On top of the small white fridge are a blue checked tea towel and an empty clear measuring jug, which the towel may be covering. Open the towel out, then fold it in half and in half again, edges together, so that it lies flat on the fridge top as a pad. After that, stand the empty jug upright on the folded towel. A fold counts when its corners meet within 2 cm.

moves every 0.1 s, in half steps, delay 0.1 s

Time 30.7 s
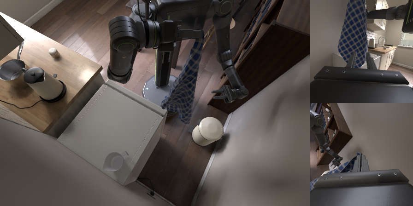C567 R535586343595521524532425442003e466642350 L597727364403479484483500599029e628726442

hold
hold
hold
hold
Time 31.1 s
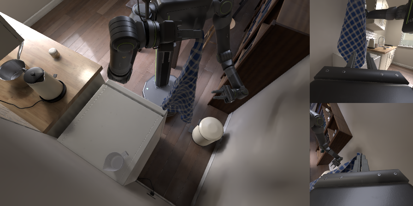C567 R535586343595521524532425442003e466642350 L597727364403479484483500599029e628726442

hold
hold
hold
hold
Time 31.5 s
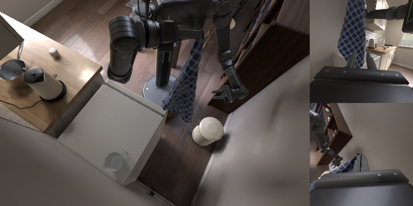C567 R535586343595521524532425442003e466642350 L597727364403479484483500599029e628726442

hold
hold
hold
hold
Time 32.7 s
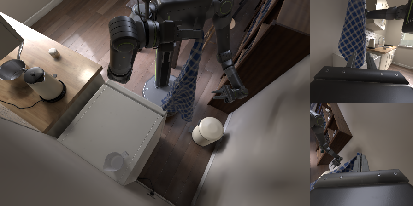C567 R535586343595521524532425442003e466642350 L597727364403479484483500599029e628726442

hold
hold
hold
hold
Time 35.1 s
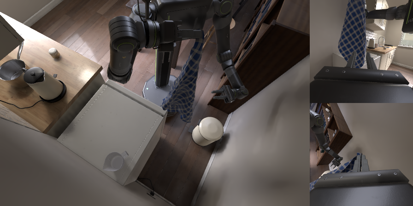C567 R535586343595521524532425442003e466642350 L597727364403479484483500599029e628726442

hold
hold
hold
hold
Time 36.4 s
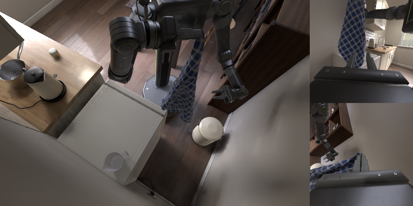C567 R535586343594522526530411465003e467641350 L597727364403479484483500599029e628726442

R499498504467490491500
R499498504467490493500
R499498504467492493500
R501500504467492493500
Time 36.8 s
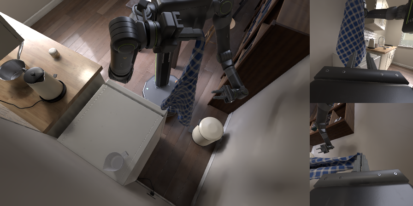C567 R535586343594523527525403494003e467640350 L597727364403479484483500599029e628726442

R499500504467490493500
R499498504467490493500
R499498504467492493500
R499498504467492493500
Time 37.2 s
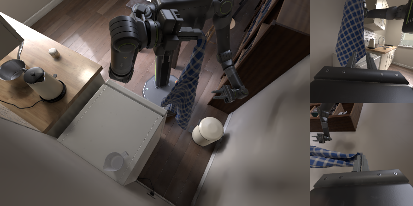C567 R535586343593525527519404521003e468640350 L597727364403479484483500599029e628726442

R499498504467490493500
R499498504467490493500
R501498504467492493500
R501498504469492493500
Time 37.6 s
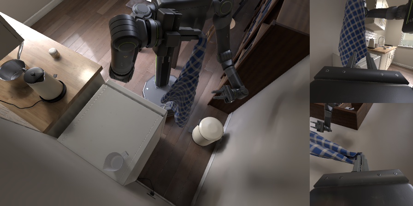C567 R535586343593526527513410543003e468639350 L597727364403479484483500599029e628726442

R499498504471492493500
R499498504473492494500
hold
R499500504496498499500
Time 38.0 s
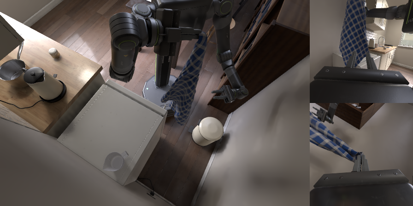C567 R535586343592527527506421561003e469638350 L597727364403479484483500599029e628726442

R500500502498500500500
hold
R499498504
hold
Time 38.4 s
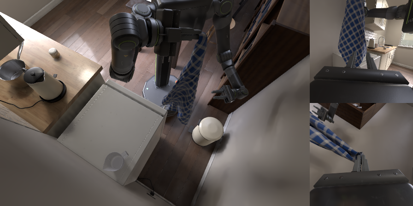C567 R535586342592528527505421562003e469638350 L597727364403479484483500599029e628726442

hold
hold
hold
hold
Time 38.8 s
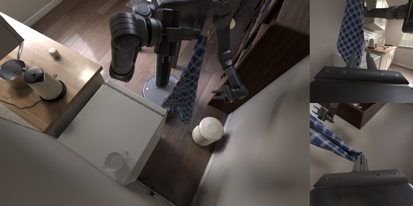C567 R535586343592528527506421562003e469638350 L597727364403479484483500599029e628726442

hold
hold
hold
hold
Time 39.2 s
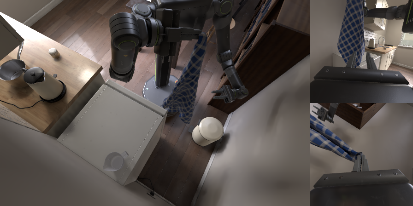C567 R535586343592528527506421562003e469638350 L597727364403479484483500599029e628726442

hold
hold
hold
hold
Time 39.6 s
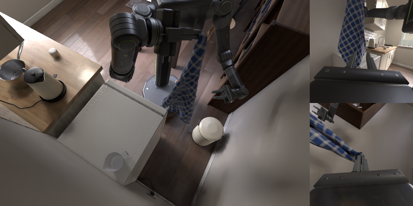C567 R535586343592528527506421562003e469638350 L597727364403479484483500599029e628726442

hold
hold
hold
hold
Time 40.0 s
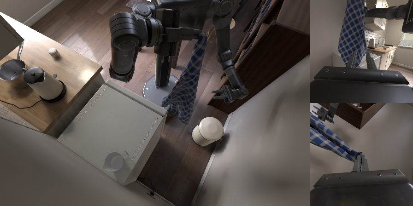C567 R535586343592528527506421562003e469638350 L597727364403479484483500599029e628726442

hold
hold
hold
hold
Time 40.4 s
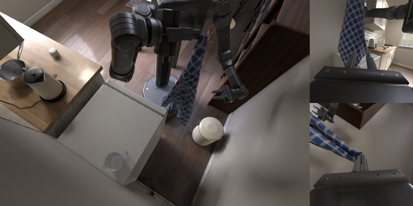C567 R535586343592528527506421562003e469638350 L597727364403479484483500599029e628726442

hold
hold
hold
hold
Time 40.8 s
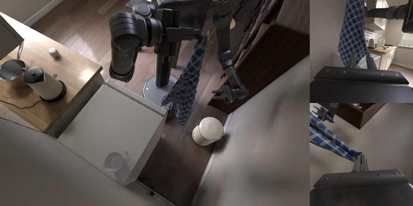C567 R535586343592528527506421562003e469638350 L597727364403479484483500599029e628726442

hold
hold
hold
hold
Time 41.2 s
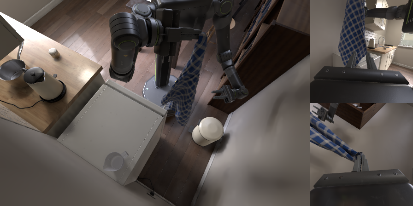C567 R535586343592528527506421562003e469638350 L597727364403479484483500599029e628726442

hold
hold
hold
hold
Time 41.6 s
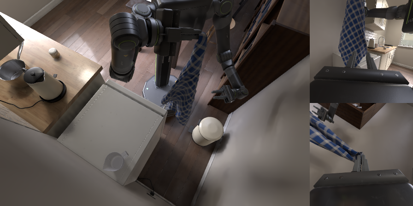C567 R535586343592528527506421562003e469638350 L597727364403479484483500599029e628726442

hold
hold
hold
hold
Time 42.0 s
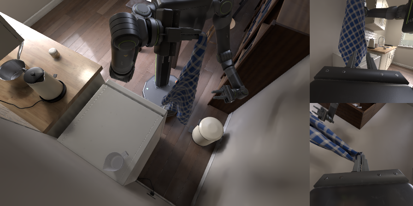C567 R535586343592528527506421562003e469638350 L597727364403479484483500599029e628726442

hold
hold
hold
hold
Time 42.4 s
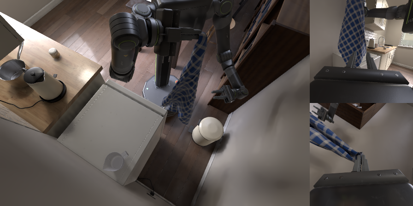C567 R535586343592528527506421562003e469638350 L597727364403479484483500599029e628726442

hold
hold
hold
hold
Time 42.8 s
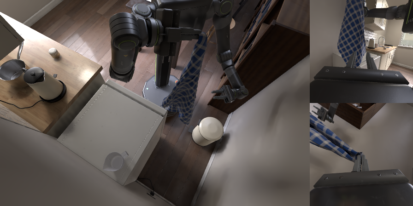C567 R535586343592528527506421562003e469638350 L597727364403479484483500599029e628726442

hold
hold
R503498496503514496500
R504496490505528493500
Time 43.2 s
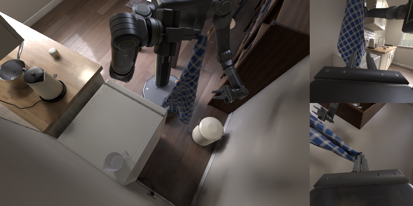C567 R535586342594527523508421560003e468639350 L597727364403479484483500599029e628726442

R504494488505534491500
R502494486505534491500
R502496484505534491500
R504496484505536491500
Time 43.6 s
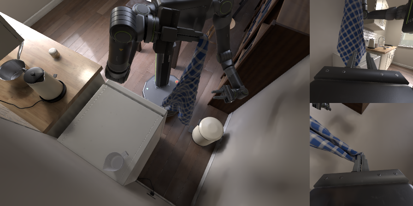C567 R536585338598520499517417553003e462643351 L597727364403479484483500599029e628726442

R504494486505536491500
R502496486505534493500
R502496486505534493500
R502496486505536491500
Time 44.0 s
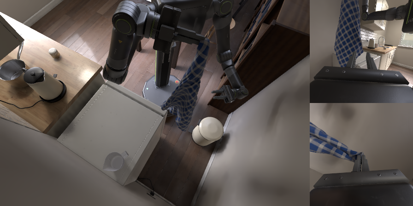C567 R537585335596515476524414545003e461645352 L597727364403479484483500599029e628726442

R502496484504536490500
R500496484504534490500
R500496484504534490500
R500496486504536490500
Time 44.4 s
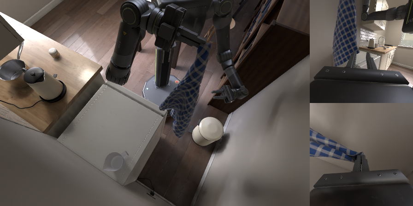C567 R537584330587509452529411535003e463646351 L597727364403479484483500599029e628726442

R502496486504536490500
R502496486502536490500
R500496486500536490500
R500498486500534490500
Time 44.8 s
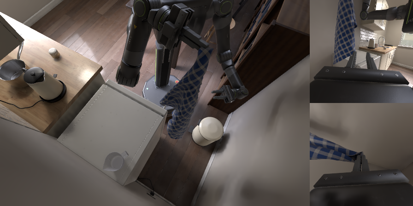C567 R537584326569503428530408524003e477648349 L597727364403479484483500599029e628726442

R498498486502534490500
R498498486500536490500
R498496488499538492500
R498496490499536492500
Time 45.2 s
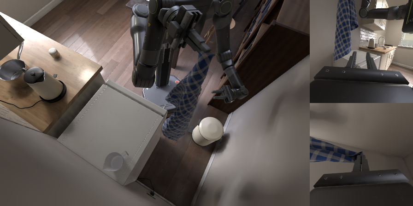C567 R537584322551500414528405517003e490650349 L597727364403479484483500599029e628726442

R497496491500536490500
R495498493500538490500
R494498497499538492500
R494498499499536494500
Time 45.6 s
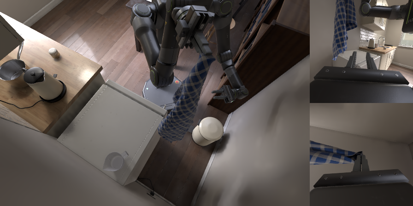C567 R537583320522497402524403508003e515654354 L597727364404479484483500599029e628726442

R494496501499536494500
R491496503499538492500
R491498505499538492500
R491498509499538494500
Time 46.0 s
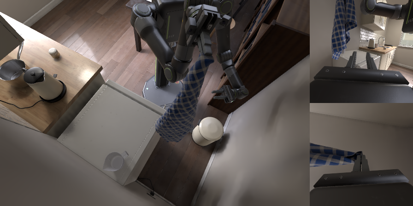C567 R537583320494497400521402502003e531656362 L597727364404479484484500599029e628726442

R490498511499536494500
R490498511499536494500
R488498512499538494500
R488498512497538493500
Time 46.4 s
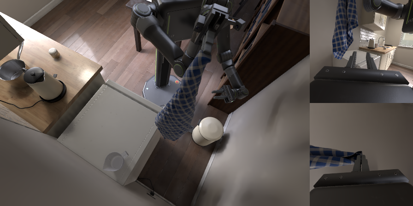C567 R535583322466497406516401497003e540656369 L597727364404479484483500599029e628726442

R490500515497536493500
R489498517497536493500
R489498517497536493500
R489500519499536494500
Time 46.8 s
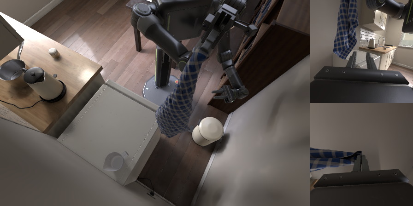C567 R534583324441497419510401496003e545654372 L597727364404479484483500599029e628726442

R489498521497536495500
R489498521497536495500
R489500521497536495500
R489498521497534495500
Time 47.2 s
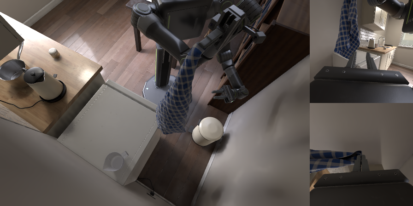C567 R533583328421498439506400496003e546649373 L597727364404479484483500599029e628726442

R489500519497532493500
R491498519497528495500
R494498513498516498500
hold
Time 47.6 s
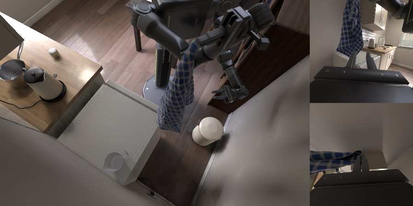C567 R532583331411499455502400497003e545645372 L597727364404479484483500599029e628726442

hold
hold
hold
hold
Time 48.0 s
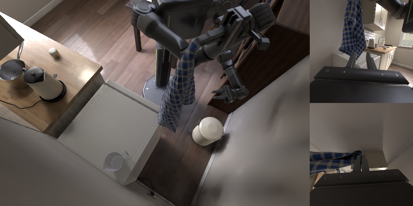C567 R532583332411500455502400497003e545645372 L597727364404479484483500599029e628726442

R492500501
hold
R494500501
hold
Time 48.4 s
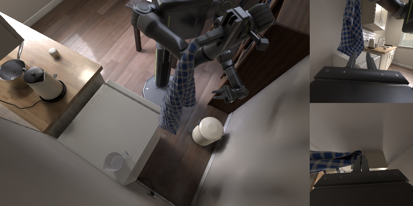C567 R531583331411500455502400497003e545645372 L597727364404479484483500599029e628726442

hold
hold
hold
hold
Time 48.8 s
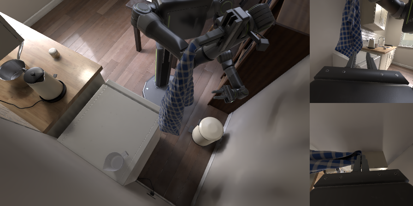C567 R531583331411500455502400497003e545645372 L597727364404479484483500599029e628726442

hold
hold
hold
hold
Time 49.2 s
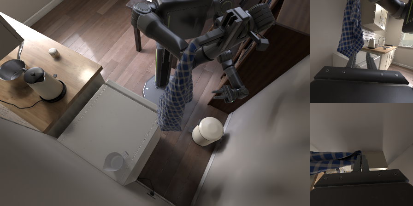C567 R531583331411500455502400497003e545645372 L597727364404479484483500599029e628726442

hold
hold
hold
hold
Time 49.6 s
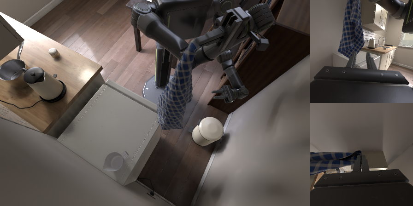C567 R531583331411500455502400497003e545645372 L597727364404479484483500599029e628726442

hold
hold
hold
hold
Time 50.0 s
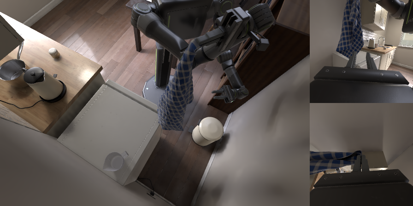C567 R531583331411500455502400497003e545645372 L597727364404479484483500599029e628726442

hold
hold
hold
hold
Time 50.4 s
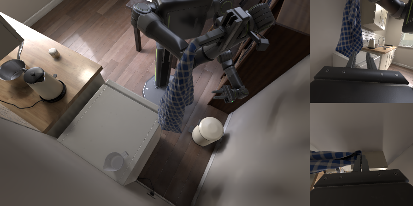C567 R531583331411500455502400497003e545645372 L597727364404479484483500599029e628726442

hold
hold
hold
hold
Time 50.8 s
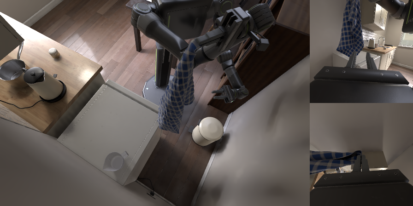C567 R531583331411500455502400497003e545645372 L597727364404479484483500599029e628726442

hold
hold
hold
hold
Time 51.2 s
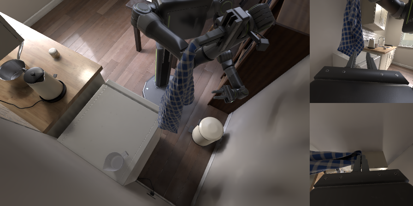C567 R531583331411500455502400497003e545645372 L597727364404479484483500599029e628726442

hold
hold
hold
hold
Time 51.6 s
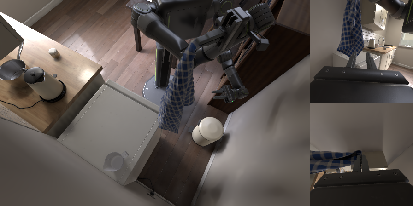C567 R531583331411500455502400497003e545645372 L597727364404479484483500599029e628726442

hold
hold
hold
hold
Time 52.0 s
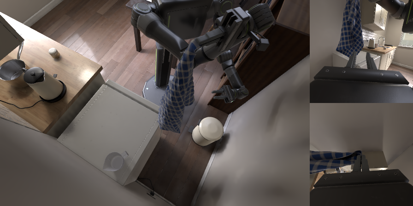C567 R531583331411500455502400497003e545645372 L597727364404479484483500599029e628726442

hold
hold
hold
hold
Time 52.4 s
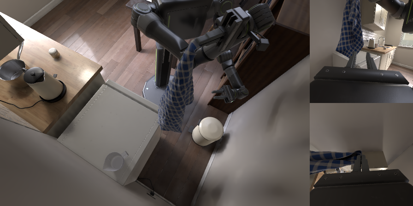C567 R531583331411500455502400497003e545645372 L597727364404479484483500599029e628726442

hold
hold
hold
hold
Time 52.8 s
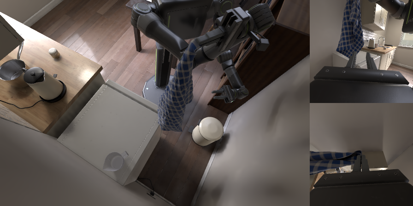C567 R531583331411500455502400497003e545645372 L597727364404479484483500599029e628726442

hold
hold
hold
R506486503499500504500 L497498504478496497500
R516474504497498508500 L497498504455490493500
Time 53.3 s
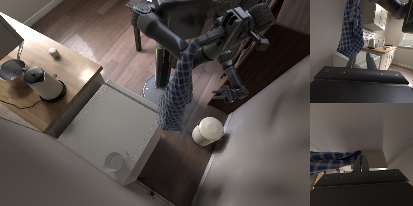C567 R531583331411499455502400497003e545644372 L597727364404479484483502599029e628726442

R521468505496498510500 L498498502431486489500
R523468506496496512500 L498498502411482486500
R524468504494496511500 L496498501401478483500
R522466501495496509500 L496498501401478483500
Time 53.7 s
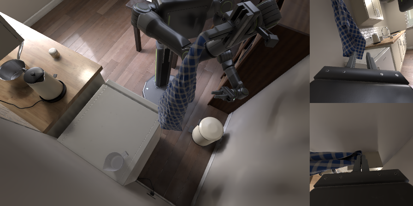C567 R537576332412491454510400500003e547640374 L597727364404479484475557578029e628726442

R522466503496496510500 L498498502401480485500
R521468505496496512500 L498498502401480485500
R524468504496498512500 L498498502401478483500
R524466504496498510500 L497498504401478483500
